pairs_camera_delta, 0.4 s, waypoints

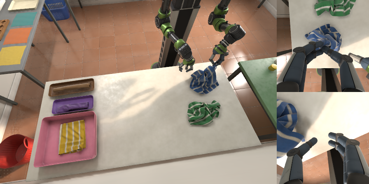R 403 -192 1147, 1 44 90, -95 -28 15, 29, tips 0 -24 146, 12 23 147, -12 22 146. L 585 -215 1002, 7 75 66, -100 6 3, 0, tips 0 5 142, 12 -8 145, -12 -4 143. Base. Camera 1057, -1 -44 -90

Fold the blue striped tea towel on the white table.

R: position x=+0 y=+0 z=+0 grip=-1 thumb thumb_x=+0 thumb_y=+0 thumb_z=+0 index index_x=+0 index_y=+0 index_z=+0 | L: position x=+3 y=+6 z=-22 rotation rx=-2.9 ry=+0.4 rz=-0.2 thumb thumb_x=+0 thumb_y=-4 thumb_z=-2 index index_x=+0 index_y=+5 index_z=-2 middle middle_x=+0 middle_y=+2 middle_z=-1 | base forward=+0 left=+0 turn_left=+0.0
